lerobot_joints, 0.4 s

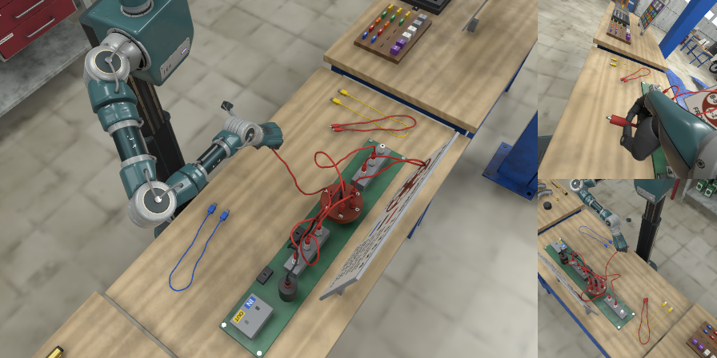R joints 60 39 -96 121 48 -46 32, 349 60 1000, -16 7 -98, 48 88 -2, 0, tips 16 37 106, 19 54 107, 6 45 62, -10 43 56, -22 42 51. Torso joints 887. Base. Camera 835 -660 2181, -30 44 -85, 87 49 -5
{"j1.pos": 60.4, "j2.pos": 38.8, "j3.pos": -95.9, "j4.pos": 120.8, "j5.pos": 47.7, "j6.pos": -45.5, "j7.pos": 32.2, "grip.pos": 0, "thumb_x.pos": 16.3, "thumb_y.pos": 36.6, "thumb_z.pos": 105.8, "index_x.pos": 18.9, "index_y.pos": 53.5, "index_z.pos": 107.4, "middle_x.pos": 6.2, "middle_y.pos": 45.3, "middle_z.pos": 62.5, "ring_x.pos": -10.2, "ring_y.pos": 43.4, "ring_z.pos": 55.9, "little_x.pos": -21.9, "little_y.pos": 41.8, "little_z.pos": 50.7, "t1.pos": 887.3, "forward.pos": 0.0, "left.pos": 0.0, "turn_left.pos": 0.0}

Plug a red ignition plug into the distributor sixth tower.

{"j1.pos": 68.9, "j2.pos": 38.5, "j3.pos": -94.5, "j4.pos": 127.8, "j5.pos": 41.6, "j6.pos": -55.5, "j7.pos": 32.4, "grip.pos": 0, "thumb_x.pos": 19.3, "thumb_y.pos": 51.1, "thumb_z.pos": 97.8, "index_x.pos": 21.9, "index_y.pos": 40.6, "index_z.pos": 99.4, "middle_x.pos": 6.2, "middle_y.pos": 44.6, "middle_z.pos": 62.7, "ring_x.pos": -10.7, "ring_y.pos": 43.7, "ring_z.pos": 55.4, "little_x.pos": -21.4, "little_y.pos": 41.3, "little_z.pos": 50.7, "t1.pos": 887.1, "forward.pos": 0.0, "left.pos": 0.0, "turn_left.pos": 0.0}
